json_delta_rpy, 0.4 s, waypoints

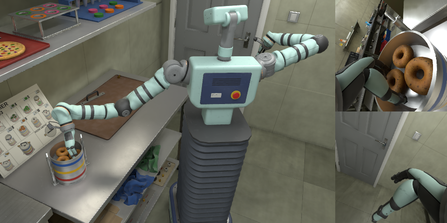R 457 -383 1169, 22 27 -94, 77 -63 0, 81, tips 13 -10 103, 18 89 104, 3 90 105. L -222 708 980, 5 -20 -98, 97 24 0, 45, tips 13 0 105, 12 -78 105, 5 -36 62. Base. Camera -1177 403 1884, 81 -10 -57, -9 -99 4

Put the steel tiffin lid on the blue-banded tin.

{"left": {"position": {"x": -0.4, "y": -0.2, "z": 53.8}, "grip": 0.56, "thumb": {"thumb_x": -0.1, "thumb_y": 0.3, "thumb_z": 0.1}, "index": {"index_x": 0.1, "index_y": -0.4, "index_z": -0.1}, "middle": {"middle_x": 0.0, "middle_y": 0.0, "middle_z": 0.2}}, "base": {"forward": 0.1, "left": -0.1, "turn_left": 0.0}}
